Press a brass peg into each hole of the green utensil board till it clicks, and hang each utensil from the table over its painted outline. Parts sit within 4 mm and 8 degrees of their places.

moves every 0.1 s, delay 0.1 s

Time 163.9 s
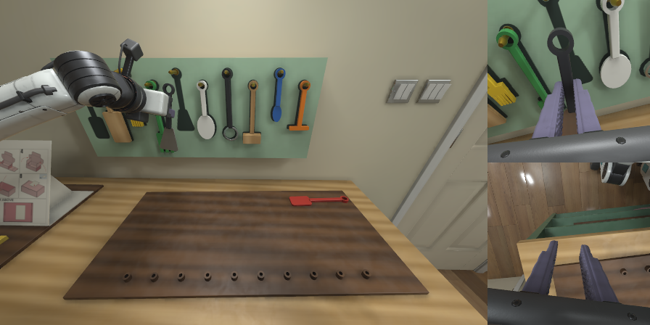C528 R601579269500600500404500527034e636535206 L444525380500535594599513496015e382528284 E516529

L506475514508499490500
L502491512503500496500
L500498507
L500500502
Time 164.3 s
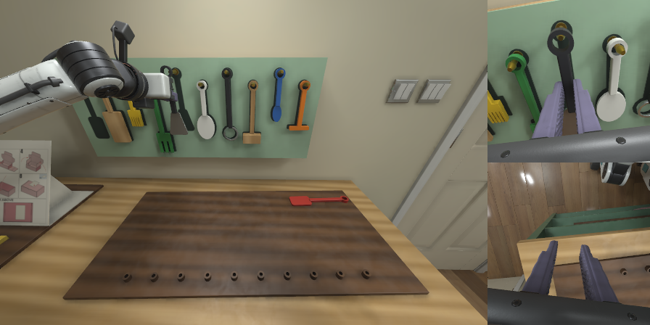C528 R601579269500600500404500527034e636534206 L446516386503526597600500497015e384526285 E516529

hold
hold
L500500511501500500500
L500500522502500500500
L501501525502500500500
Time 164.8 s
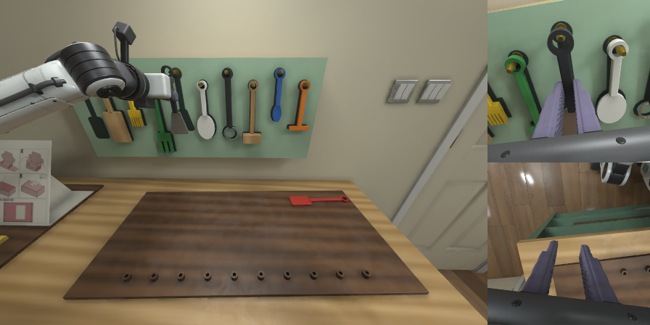C528 R601579269500600500404500527034e636535207 L446516389503525597600500497015e385527287 E516529

L501501523
L500502516
L500503510
L500502505
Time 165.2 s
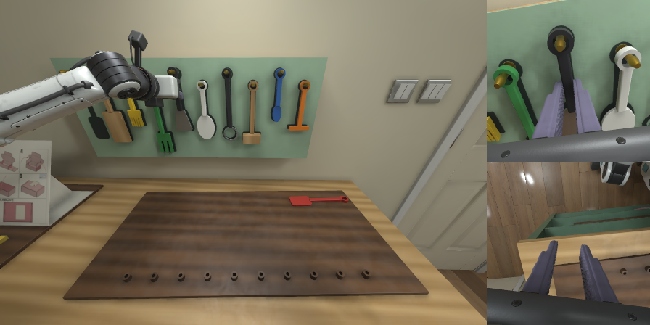C528 R601579269500600500404500527034e636534206 L446517398503524597600500497015e388527290 E516529

hold
hold
L500500499
L500500499500500500519
hold
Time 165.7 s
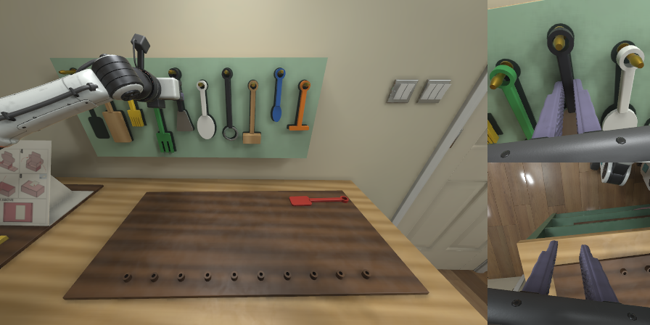C528 R601579269500600500404500527034e636535206 L446518399503524597600500497015e388527290 E516529

hold
hold
hold
hold
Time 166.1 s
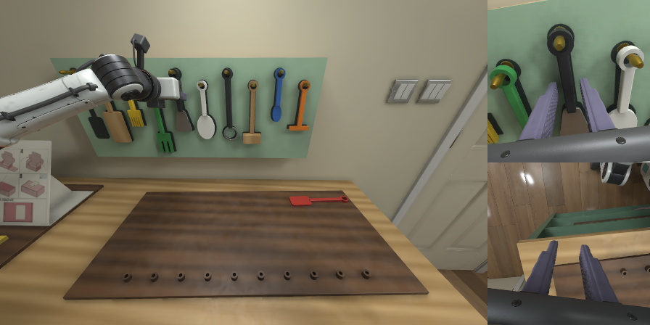C528 R601579269500600500404500527034e636535206 L446518399503524597600500497034e388527290 E516529

L500500498
L500500486
L499502473499500500500
L498512460493501503500e486500484
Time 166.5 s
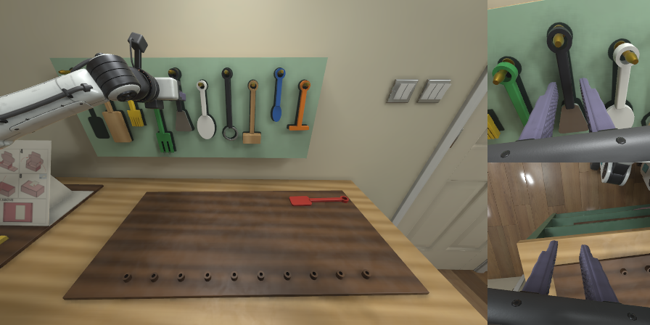C528 R601579269500600500404500527034e635534206 L446518394503524597600500497034e387527289 E516529

L498524453487502507500e488497484
L498531454482503510500
L498535458478505512500
L498536460476507512500
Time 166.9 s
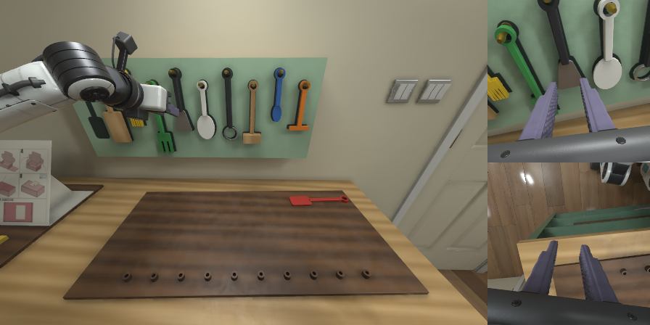C528 R601579269500600500404500528034e636535206 L445530373503547588599512491034e381527282 E516529

L499536460475507511500
L499536459475508511500
L499536459476509510500
L498536459476510509500
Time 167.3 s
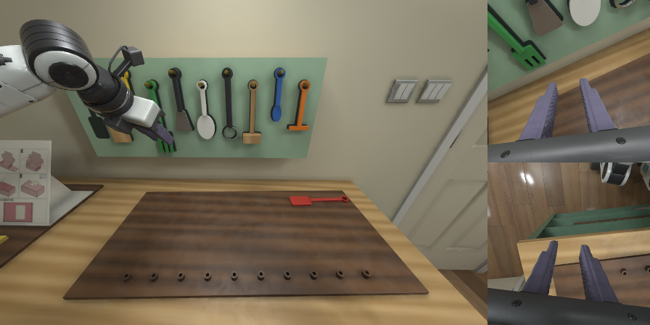C528 R601579269500600500404500528034e635534206 L444544357502572569594521475034e381526282 E516529

L498536459476511508500e500498499
L498535459476511507500
L498534459476511506500
L498534459476512505500
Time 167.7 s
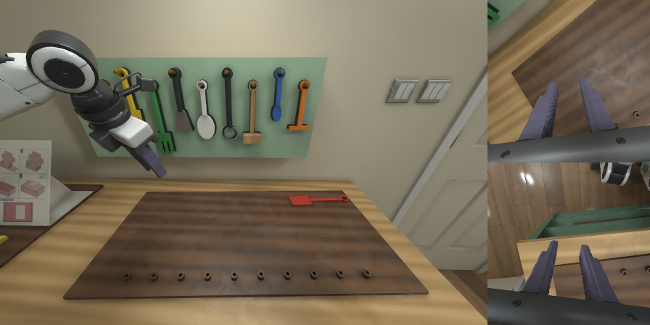C528 R601579269500600500404500527034e636534207 L443561337501594535585518450034e381527282 E516529

L498533459476512503500
L498532460479511502500
L498530464483509502500
L499522474489505501500
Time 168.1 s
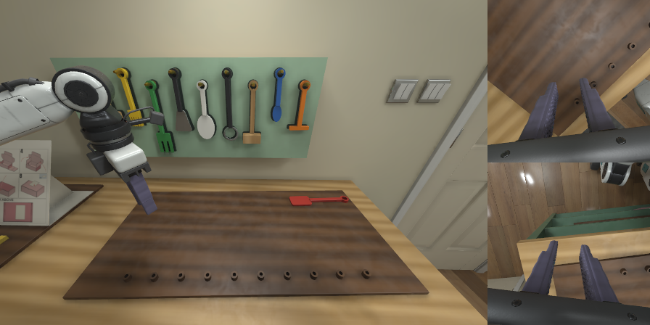C528 R601579269500600500404500527034e636534206 L442574321500600507575505434034e380529281 E516529

L500513484495502500500
L500506493
L500502498
hold
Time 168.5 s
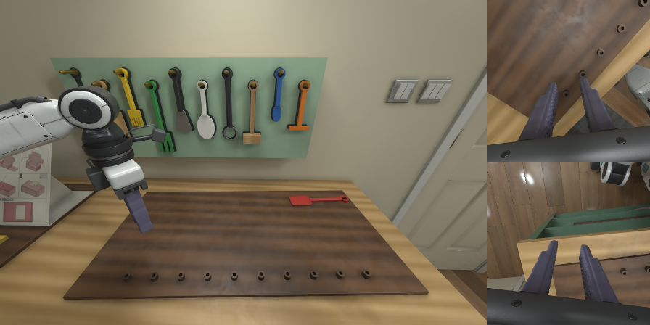C528 R601579269500600500404500527034e636534206 L442579315500600500573500432034e379532280 E516529

hold
hold
B500500494
B500500484
B500500473
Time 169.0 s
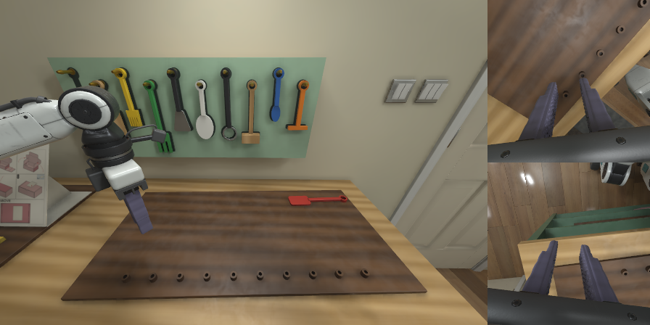C528 R601579269500600500404500527034e636534207 L442579315500600500573500432034e379532279 E516529

R501500499 L501500501 B500500462
B500500452
L501500500 B500500444
B500500437
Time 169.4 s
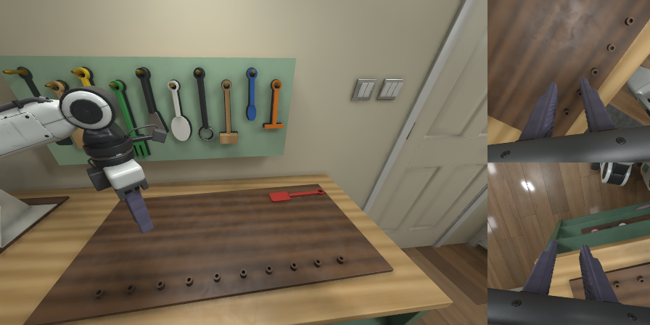C528 R601579268500600500404500528034e636535209 L442579315500600500573500432034e378532278 E516529

B500500431
R500500499 B500500427
B500500424
B500500423
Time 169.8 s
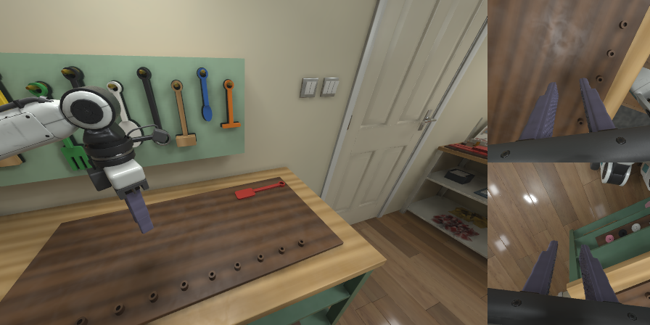C528 R601579268500600500404500527034e636535210 L443579315500600500573500432034e377532277 E516529

B500500424
B500500427
B500500432
B500500438
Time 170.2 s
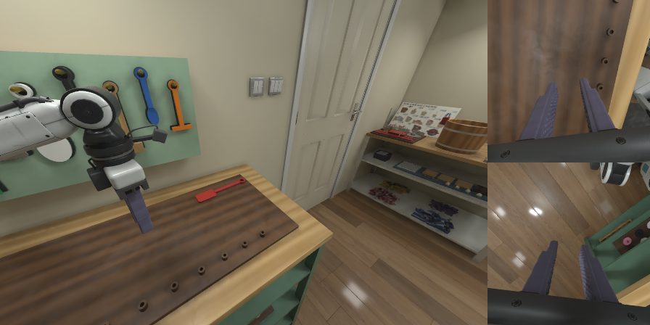C528 R601579268500600500404500527034e635535210 L443579315500600500573500432034e377532277 E516529

B500500444
B500500453
R500500501 B500500463
B500500473
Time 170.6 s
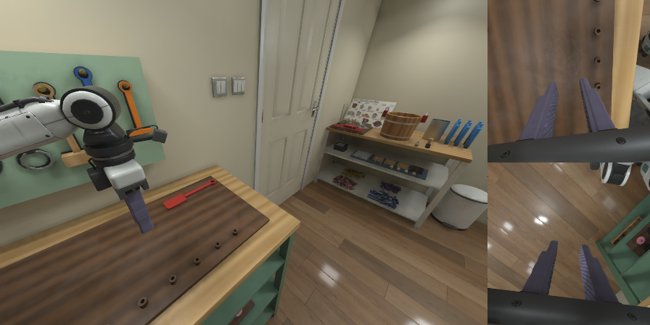C528 R601579268500600500404500528034e635535206 L443579315500600500573500432034e379532281 E516529

L499500500 B500500484
R499500501
hold
hold
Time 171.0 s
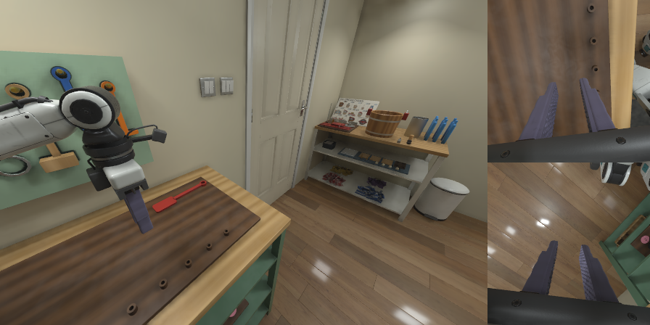C528 R601579269500600500404500527034e635535206 L442579315500600500573500432034e379532280 E516529

hold
E501500
E511500
E536500
E569500
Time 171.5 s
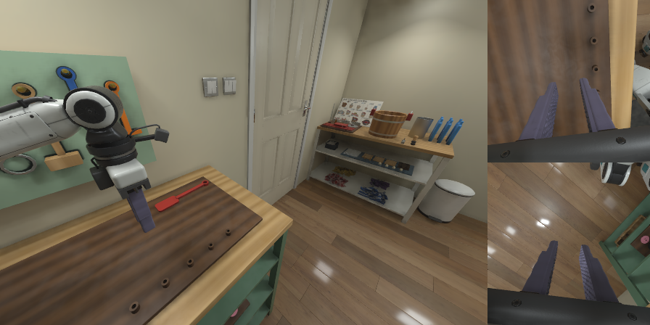C528 R602579266500600500405500530034e635534203 L445579317500600500571500430034e381532283 E517529

E601500
E623500
E632500
E627500
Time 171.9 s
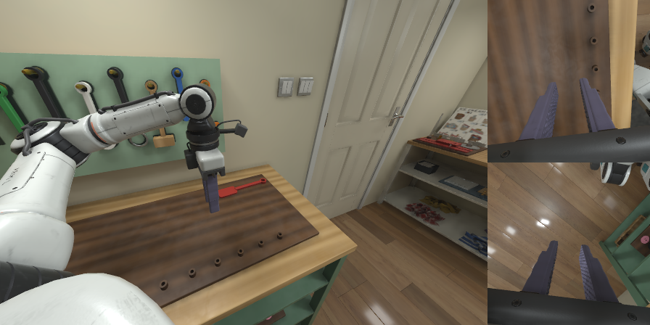C528 R609579212500600500431500573034e607534141 L497579333500600500528500404034e425532335 E547529

E608500
E576500
hold
hold
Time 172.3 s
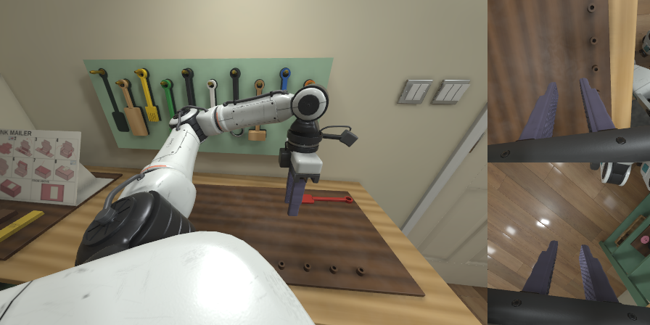C528 R597579174500600500463500593034e570534108 L537579327500600500491500400034e470532356 E568529

hold
hold
hold
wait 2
L509506506
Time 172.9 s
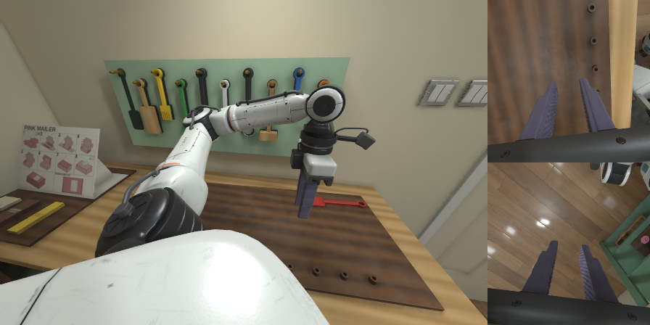C528 R595579170500600500466500594034e566534106 L540579326500600500487500401034e475532357 E570529

L520512512500500499500
L530519519500500497500
L535525524499500495500
L538525528499500494500
